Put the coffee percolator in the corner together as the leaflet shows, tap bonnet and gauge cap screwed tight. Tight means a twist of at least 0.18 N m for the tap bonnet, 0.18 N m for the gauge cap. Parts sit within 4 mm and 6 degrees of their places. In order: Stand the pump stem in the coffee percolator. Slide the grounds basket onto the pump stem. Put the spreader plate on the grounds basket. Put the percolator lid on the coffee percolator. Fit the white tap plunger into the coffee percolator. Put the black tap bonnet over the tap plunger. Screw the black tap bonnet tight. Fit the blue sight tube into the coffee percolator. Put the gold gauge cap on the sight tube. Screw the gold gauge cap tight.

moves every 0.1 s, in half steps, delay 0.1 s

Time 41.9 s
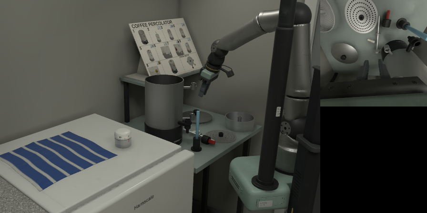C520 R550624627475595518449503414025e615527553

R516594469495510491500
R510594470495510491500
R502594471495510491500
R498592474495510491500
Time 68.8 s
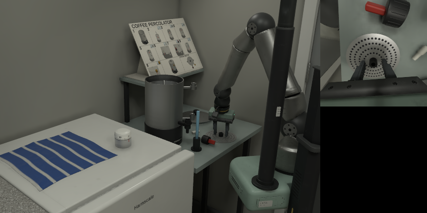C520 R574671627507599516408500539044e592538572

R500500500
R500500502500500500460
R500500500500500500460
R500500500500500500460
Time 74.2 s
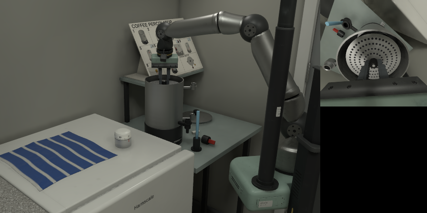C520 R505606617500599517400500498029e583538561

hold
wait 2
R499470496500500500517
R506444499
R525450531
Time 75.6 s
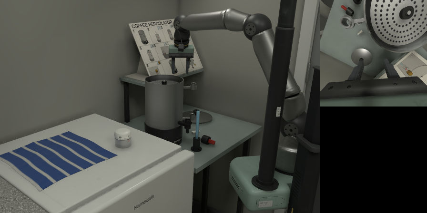C520 R525602645500599517400500498053e589538570

R541578549
R540578551
R538578553
R536578555
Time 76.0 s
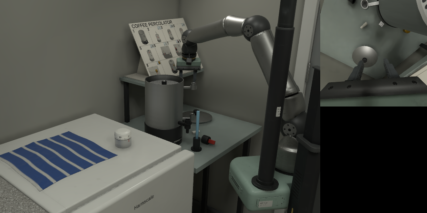C520 R534617655500599517400500498053e589541577

R534576558
R533574560
R531574560
R529574561
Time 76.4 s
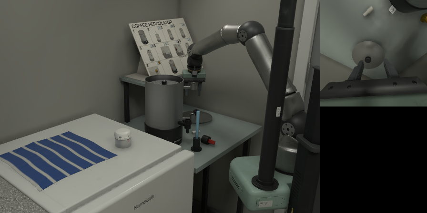C520 R543637669500599517400500498053e587547587

R528572557
R521562546
R514548530
R506526515
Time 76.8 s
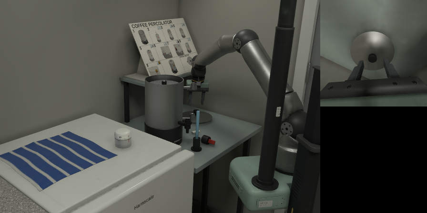C520 R549652681500599517400500498053e586557598

hold
hold
R500500500
R500504500
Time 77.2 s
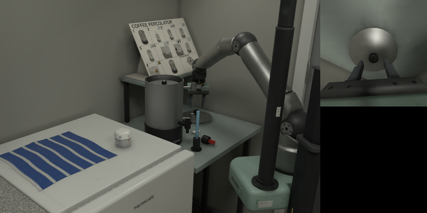C520 R549656683500599517400500498053e586559600

R501520504
R499538508
R499546508
R501538506
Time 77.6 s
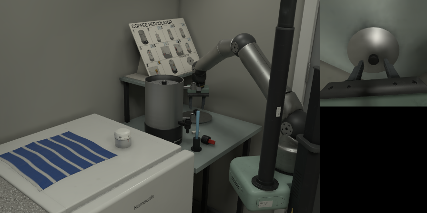C520 R549660684500599517400500498053e585561602

R501522504
hold
hold
R500498500500500500460
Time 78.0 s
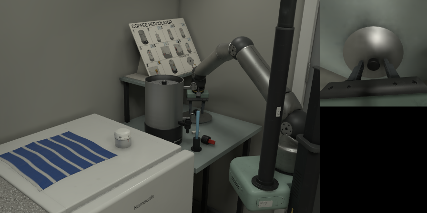C520 R549666685500599517400500498053e584564604

R500500500500500500460
R500500500500500500465
hold
R500496500
R500484500
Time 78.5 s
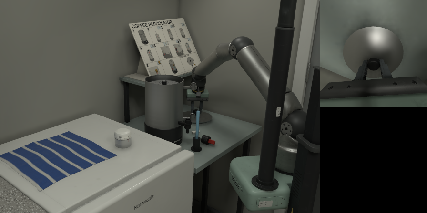C520 R549666685500599517400500498031e584564604

R500468500
R500462500
R500468500
R500482500
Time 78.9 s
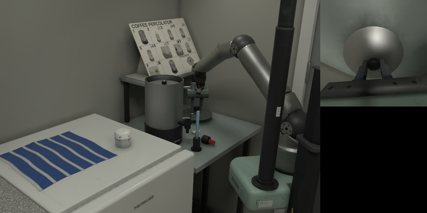C520 R549660685500599517400500498031e585561602

hold
hold
R498470484
R493438467
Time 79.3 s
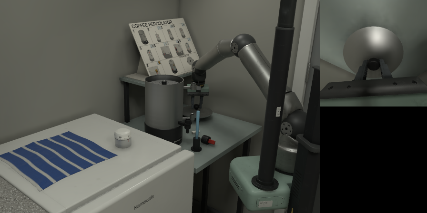C520 R549658685500599517400500498031e585561602

R490416455500498500500
R489410451500496500500
R489404449
R489404449
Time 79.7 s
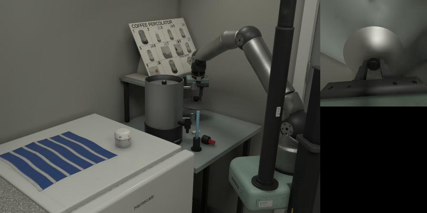C520 R547642676499598518400500496031e588550592

R489404449500498500500
R489404449
R487404447498498500500
R485406448
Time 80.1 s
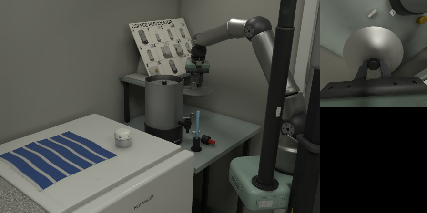C520 R545620665499598518400500495031e593541580

R484406446500496500500
R480408444
R475414441500494498500
R465422436500492500500
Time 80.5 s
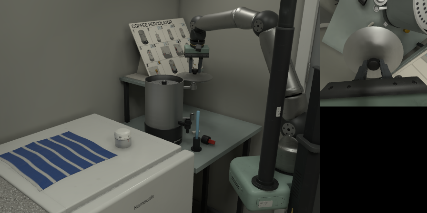C520 R541599652498598518400499493031e597535570

R448446431500490500500
R433472427500490500500
R423496428500490500500
R419504429500492500500
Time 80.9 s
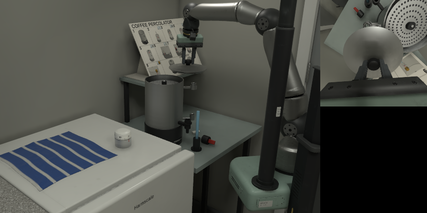C520 R530587637497598517401500486031e597533564

R416504431500492500500
R418500435500492500500
R434502447500494500500
R452510462500496500500
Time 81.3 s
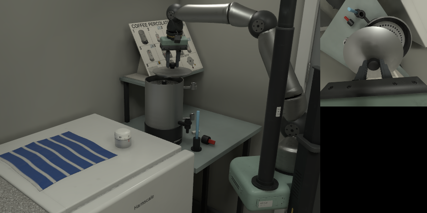C520 R512588622497598518402500480031e590535562

R475508479
hold
hold
hold
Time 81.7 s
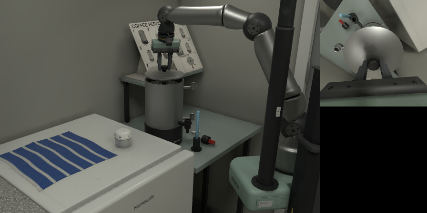C520 R505589616496598518402500478031e586537562

R502512500498498500500
R502524502
R500526502
R500522500
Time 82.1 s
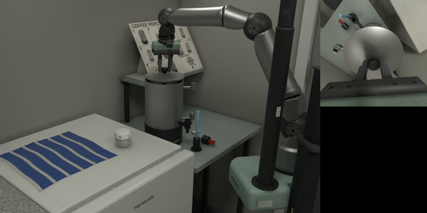C520 R505592617496599517403500477031e586537562

R500510500
hold
hold
R500502500500500500514
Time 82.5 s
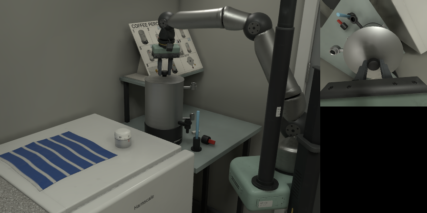C520 R505595617496599517403500477031e586537562

hold
hold
hold
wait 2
R501472494
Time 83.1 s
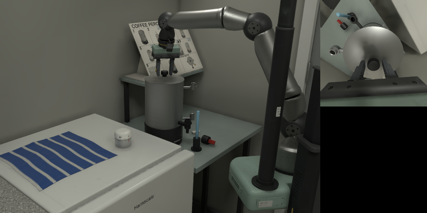C520 R505595617496599517403500477045e586537562

R507446493500496500500
R531452508502478502500
R559476528502458502500
R576496540502452500500
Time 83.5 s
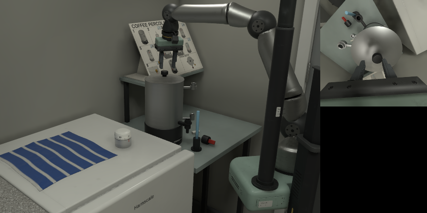C520 R510587618493598517406500465045e590535561

R579516545502452500488
R577534546502452502500
R571548543502450502500
R562562538502448502500
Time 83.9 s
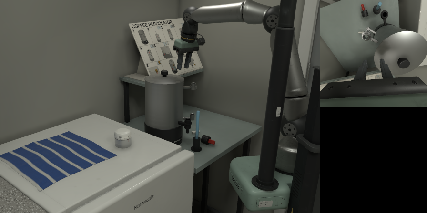C520 R527592627486598515426500433033e602531559

R553574533502448502500
R548580528502450502500
R544584524500450502500
R539586521500448502500
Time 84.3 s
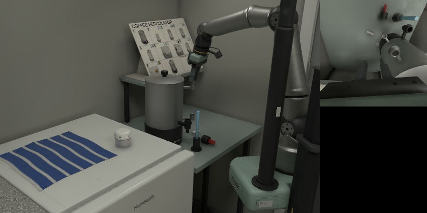C520 R539609634480598509457500410033e607530561

R535590517502448502500e492510531
R530594512502448502500
R525596509500448502500
R525594509500448502500
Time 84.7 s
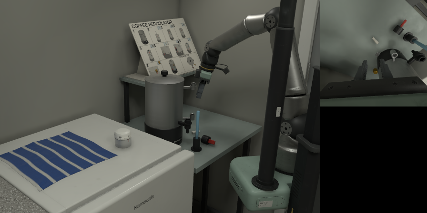C520 R547629638476597501497500400033e606532568

R521596505500448502500
R515596504500450502500
R510594503500452502500
R506578499500458502500
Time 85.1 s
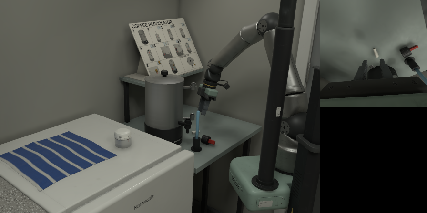C520 R551651639476597491535500406033e605538582

R502556498500468502500
R500530500500482500500
hold
hold
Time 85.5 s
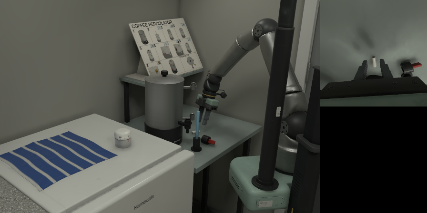C520 R551662639478597486553500415033e604544592

hold
R496514499503502495500
R493528495507502489500
R493534495507500489500
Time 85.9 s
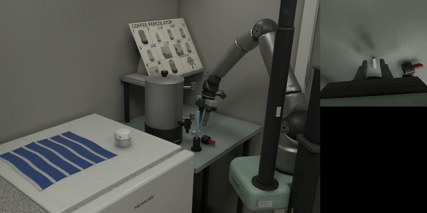C520 R551664639480597488553500415033e602545592

R493534495503500493500
R493532497501500496500
R493526495
R495514497
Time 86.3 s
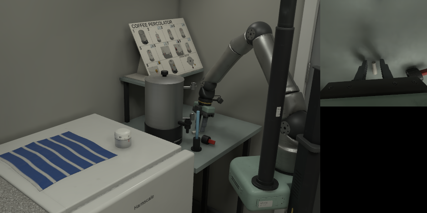C520 R549671637485598490553499415033e597548594

hold
hold
R502500500500500500467
hold
hold
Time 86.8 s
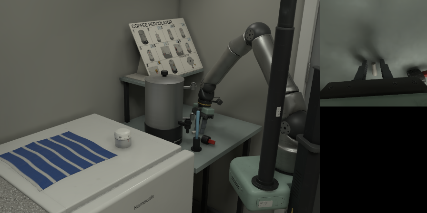C520 R549672637485598490553499415028e596548594

hold
R500490500
R498476500
R498466500
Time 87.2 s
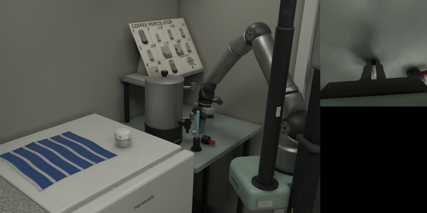C520 R549671637485598490553499415011e597548594

R500468500
R502478500
R500490500
hold
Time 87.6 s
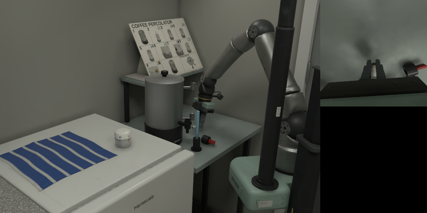C520 R549665637485598490553500415011e598545591

hold
R510476499509492489500
R520448497515482480500e486470443
R525422492519480475500
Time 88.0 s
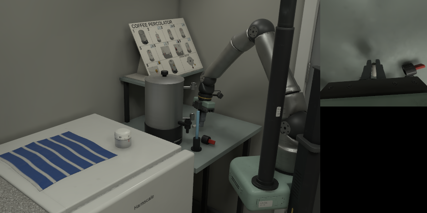C520 R550663637489599492555500416011e598544588

R529408492520480473500
R529400490521478475500
R527398488521478477500
R524398483525478476500
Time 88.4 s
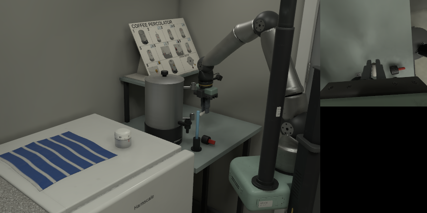C520 R556643635507599507568500427011e599535572

R516402473527478474500
R502412459531474473500
R488424447537470473500
R473448437541470474500
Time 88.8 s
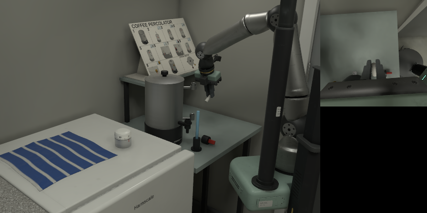C520 R559622629522593530580500440011e607529556

R459474435543470476500
R451500438545468477500
R447518441546466481500
R443526441546468485500
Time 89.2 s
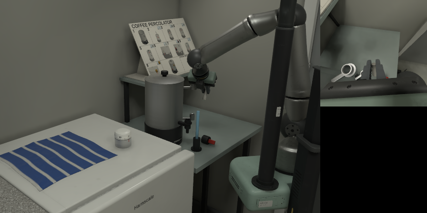C520 R551615615526572564592500462011e608528548

R441526440549468487500
R439524440549468489500
R444524443548468493500
R458524459540474496500
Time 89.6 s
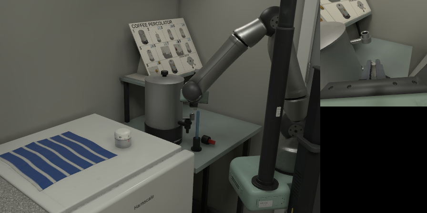C520 R538620602513541590599500486011e593532548

R472522476530480500500
R486512490516490500500
hold
hold
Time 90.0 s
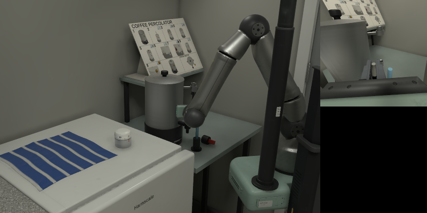C520 R531625595498518598600500502011e579537547

hold
hold
R502514500
R502526498
